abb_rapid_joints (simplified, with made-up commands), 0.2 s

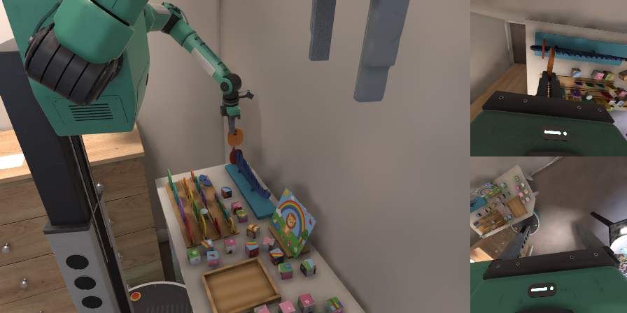R joints 141 -11 104 98 41 84 102, 421 -550 800, 0 0 -100, 0 -100 0, 110. L joints 61 76 -104 107 67 -53 51, 407 460 232, 0 0 -100, 19 -98 0, 5. Torso joints 921. Base. Camera 292 -847 889, 8 85 -52, 99 -11 -2
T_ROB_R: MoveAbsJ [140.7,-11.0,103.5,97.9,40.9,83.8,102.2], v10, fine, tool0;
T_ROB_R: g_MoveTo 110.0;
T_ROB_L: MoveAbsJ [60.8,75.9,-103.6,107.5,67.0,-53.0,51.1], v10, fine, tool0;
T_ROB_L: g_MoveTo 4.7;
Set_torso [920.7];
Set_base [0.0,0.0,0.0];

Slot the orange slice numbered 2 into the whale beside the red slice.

T_ROB_R: MoveAbsJ [140.8,-11.0,103.5,97.9,40.9,83.8,102.1], v10, fine, tool0;
T_ROB_L: MoveAbsJ [59.7,74.3,-103.3,104.9,66.9,-51.8,54.2], v80, fine, tool0;
T_ROB_L: g_MoveTo 0.0;
Set_base [0.1,-0.1,0.0];
